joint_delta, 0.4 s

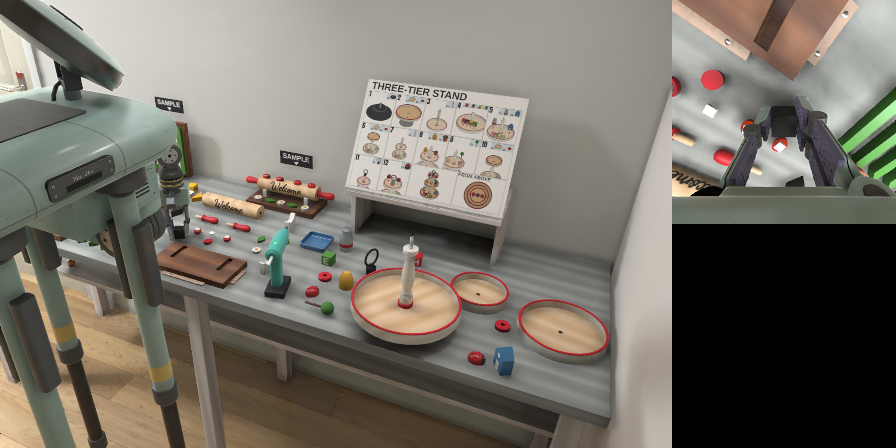R joints -94 93 84 134 84 92 105, 533 154 27, 0 0 -100, -57 82 0, 29. Torso joints 617. Base. Camera -504 -819 816, 79 36 -49, 42 -91 1

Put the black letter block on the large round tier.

R520546412506406527422496 B500500500
